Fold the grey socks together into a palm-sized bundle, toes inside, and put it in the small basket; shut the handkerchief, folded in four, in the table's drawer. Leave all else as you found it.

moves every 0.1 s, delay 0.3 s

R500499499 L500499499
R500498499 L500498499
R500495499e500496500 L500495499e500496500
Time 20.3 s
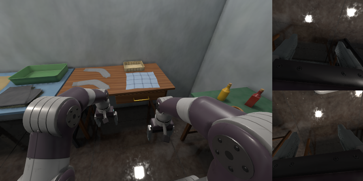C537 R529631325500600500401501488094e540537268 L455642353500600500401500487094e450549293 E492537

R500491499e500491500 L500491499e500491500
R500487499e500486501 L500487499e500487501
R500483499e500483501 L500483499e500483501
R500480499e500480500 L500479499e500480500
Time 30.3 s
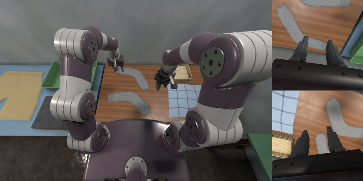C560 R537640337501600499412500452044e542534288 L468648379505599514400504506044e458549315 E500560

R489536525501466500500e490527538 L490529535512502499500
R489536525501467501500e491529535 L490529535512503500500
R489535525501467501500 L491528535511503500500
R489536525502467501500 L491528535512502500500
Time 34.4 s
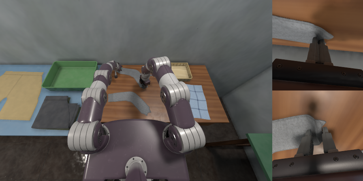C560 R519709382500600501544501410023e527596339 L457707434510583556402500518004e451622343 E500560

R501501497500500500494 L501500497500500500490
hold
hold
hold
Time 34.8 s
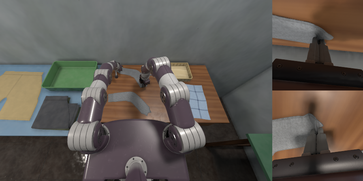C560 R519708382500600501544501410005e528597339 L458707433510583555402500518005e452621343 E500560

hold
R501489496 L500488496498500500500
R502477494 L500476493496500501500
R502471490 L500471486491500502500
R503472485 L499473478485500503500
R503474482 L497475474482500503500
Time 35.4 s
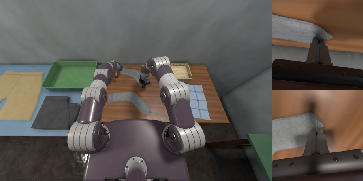C560 R519707381500600500544501410004e528595338 L458706432510583554402500518004e452618342 E500560

R504477480 L497478471482499503500
R504480476499498500500 L497482463482498503500
R505484471499495500500 L497485455483496503500
R506490467499493500500 L496491448487494502500
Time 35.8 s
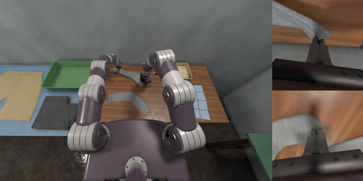C560 R519695376500600501544501410004e528582335 L458694425508592539402500518004e452604343 E500560

R507496465500492499500 L496496445490492500500
R507499465500492499500 L496499444491492500500
R506499466499492500500 L496500444491492500500
R506500466499492500500 L496501445492491501500
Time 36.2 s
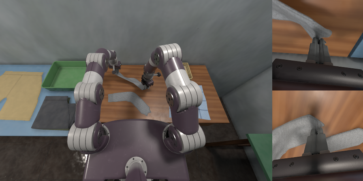C560 R521689364499600500550501413004e529571329 L456689407503598518401501512004e453590341 E500560

R506502466500492500500 L495502446493491501500
R503507466500494500500 L494508449494494501500
R498514466499496500500 L492514454495495500500
R494521468499497500500 L490521461497497500500
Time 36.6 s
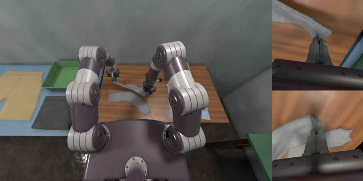C560 R524689350500600500560500420004e529566324 L454689384501600507400501499004e453577335 E500560

R492524471e483519506 L490525468e496505499
R492524475 L491524474e493513505
R493521480500500500500 L492521480
R494517485 L494517484
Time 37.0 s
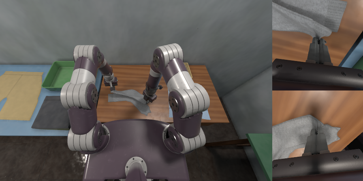C560 R523695336500600500566500425004e526569324 L450695365500600501400500492004e450575333 E500560

R496513488 L496513488
R499507492 L499507492
R500501498
hold
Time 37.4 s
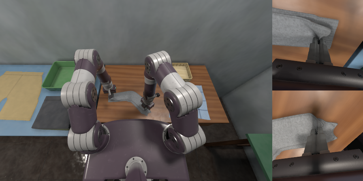C560 R519705327500600500566500425004e519578325 L447705356500600501400500492004e448581334 E500560

hold
hold
hold
hold
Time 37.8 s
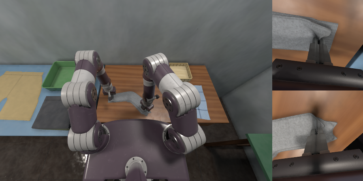C560 R519707325500600500566500425004e518580325 L446707354500600501400500492004e447582335 E500560

R501499499
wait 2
R501498494500500500540 L499500499500500500540
R501497490500500500540 L498499499500500500540
R501497492500500500540 L497498499500500500527
R500498497501500500517 L496495499
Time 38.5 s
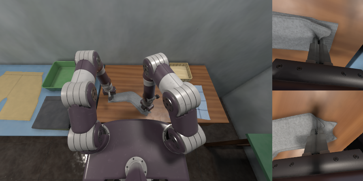C560 R519707325500600500566500425004e518580325 L446707354500600501400500492006e447582335 E500560

R500502499 L496486499
R501506499 L496477498
R501508499 L496466498
R500508499 L496461499
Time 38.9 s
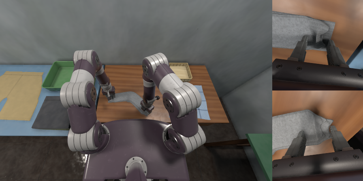C560 R519706323500600501566500425061e518579324 L444706354500600500400500492048e446582334 E500560

L498473499
R501503499
Re498504506 L500499500e500501499
hold
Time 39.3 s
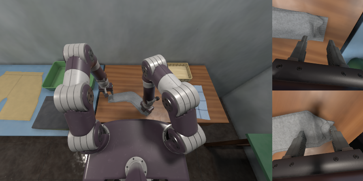C560 R519709323500600501566501425060e517582325 L443692354500600501400500492048e445570330 E500560

hold
hold
R496504504499500499460
R492504508499500499460
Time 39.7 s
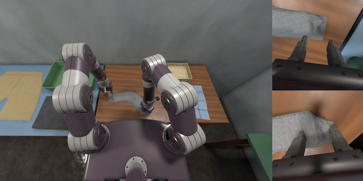C560 R519709323499600501566501425060e517582326 L443692354500600500400500492048e445569328 E500560

R491503509499500499460
R495502504498500499490
R498501501499500500491
R500501500500500500491
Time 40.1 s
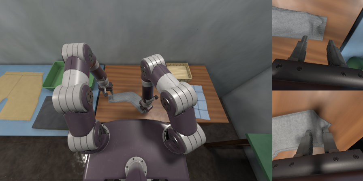C560 R516709326499600502566502425020e516582326 L443692354500600500400500492048e445569328 E500560

hold
R501501498
hold
hold
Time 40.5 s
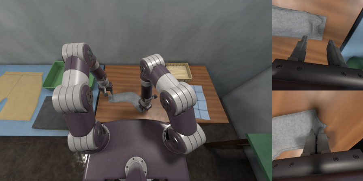C560 R515709327500600501566501425008e515582326 L443692354500600500400500492048e445569328 E500560

R496489500499498500500 L500483499
R490475503499495500500 L499468499500502500500
R483466506500491500500 L493468498500508500500
R478464508500489500500 L487477496500514500500
R472468512500486500500 L484485497500517500500
